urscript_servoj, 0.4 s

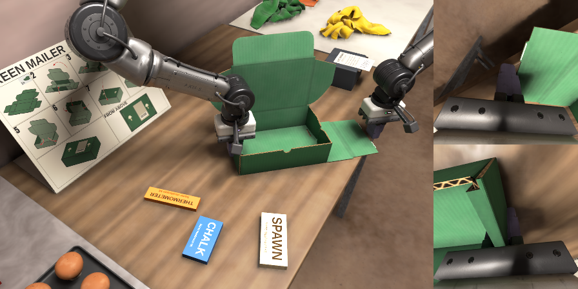R joints 37 34 -108 101 30 -61 -84, 239 -151 823, 0 0 -100, -8 -100 0, 9. L joints 50 40 -125 97 34 -45 -92, 270 246 815, 0 0 -100, -8 -100 0, 0. Torso joints 586. Base. Camera 883 -360 1476, -71 18 -69, 26 97 -1
servoj([0.6458, 0.6001, -1.8878, 1.7542, 0.5161, -1.0667, -1.4741]) # right
rq_move(230) # right
servoj([0.8811, 0.7051, -2.1822, 1.7003, 0.5947, -0.7789, -1.6034]) # left
rq_move(255) # left
set_torso([0.586])
set_base([0.000, 0.000, 0.0000])

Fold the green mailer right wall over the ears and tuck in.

servoj([0.6415, 0.5949, -1.8889, 1.7385, 0.5201, -1.0539, -1.4796]) # right
rq_move(255) # right
servoj([0.8675, 0.6842, -2.1748, 1.6893, 0.5889, -0.7878, -1.5904]) # left
set_base([0.000, 0.000, 0.0002])
